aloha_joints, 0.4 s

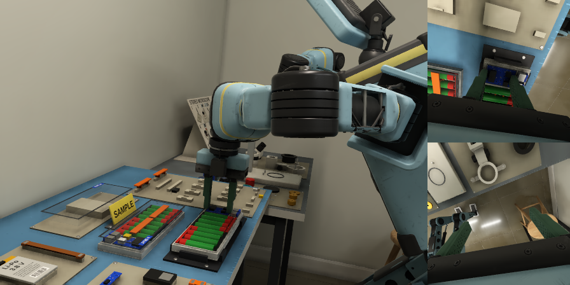R joints 133 -4 76 115 73 99 67, 305 -546 205, 0 0 -100, 0 -100 0, 110. L joints 136 74 -114 128 -93 80 -29, 394 340 37, 0 0 -100, -99 -14 0, 42. Torso joints 354. Base. Camera 80 1151 341, 38 -91 -18, -91 -40 9
[2.367, 1.297, -1.985, 2.240, -1.620, 1.397, -0.499, 0.38, 2.319, -0.073, 1.318, 2.002, 1.266, 1.719, 1.163, 1.00, 0.354, 0.000, 0.000, 0.000]

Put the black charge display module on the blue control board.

[2.403, 1.183, -1.955, 2.156, -1.538, 1.419, -0.762, 0.32, 2.311, -0.073, 1.325, 2.001, 1.272, 1.716, 1.167, 1.00, 0.356, 0.000, 0.000, 0.000]
